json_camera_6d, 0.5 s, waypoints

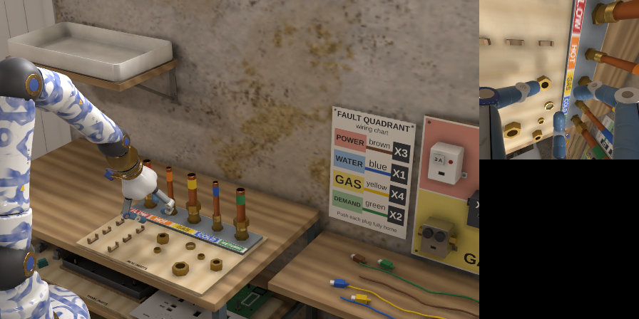R -207 127 1793, 30 67 68, 80 -56 20, 48, tips 0 -38 140, 26 15 133, -24 14 133. Base. Camera 994, -2 -90 -44
{"arm": {"position": [-0.207, 0.127, 1.793], "rotation": [-0.511, -0.485, 0.709, 0.804, -0.562, 0.195], "gripper": 0.048, "thumb": [0.000, -0.038, 0.140], "index": [0.026, 0.015, 0.133], "middle": [-0.024, 0.014, 0.133]}, "base": [0.000, 0.000, 0.000]}

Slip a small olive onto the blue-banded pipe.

{"arm": {"position": [-0.205, 0.176, 1.765], "rotation": [-0.867, -0.192, 0.460, 0.493, -0.455, 0.741], "gripper": 0.030, "thumb": [0.000, -0.023, 0.133], "index": [0.020, 0.012, 0.133], "middle": [-0.020, 0.012, 0.133]}, "base": [0.000, 0.000, -0.001]}
